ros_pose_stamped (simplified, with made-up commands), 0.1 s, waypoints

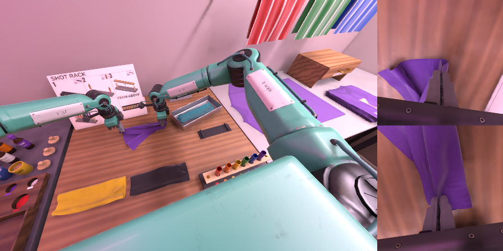R 635 -48 848, -1 6 -100, 100 -6 -1, 3. L 651 169 870, 0 -7 -100, 100 -5 0, 2. Base. Camera 129 -26 1416, 60 -22 -77, -35 -94 0
right_pose: {position: {x: 0.6347, y: -0.0479, z: 0.8477}, orientation: {x: -0.728, y: -0.685, z: -0.018, w: 0.027}}
right_gripper: {position: 0.0027}
left_pose: {position: {x: 0.6515, y: 0.1694, z: 0.8703}, orientation: {x: 0.724, y: 0.689, z: -0.023, w: 0.025}}
left_gripper: {position: 0.0021}
base: {forward: 0.0000, left: 0.0000, turn_left: 0.000}

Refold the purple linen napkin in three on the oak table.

right_pose: {position: {x: 0.6346, y: -0.0480, z: 0.8425}, orientation: {x: -0.727, y: -0.685, z: -0.019, w: 0.028}}
right_gripper: {position: 0.0037}
left_pose: {position: {x: 0.6517, y: 0.1701, z: 0.8667}, orientation: {x: 0.724, y: 0.689, z: -0.025, w: 0.025}}
left_gripper: {position: 0.0035}
base: {forward: 0.0000, left: 0.0002, turn_left: 0.000}
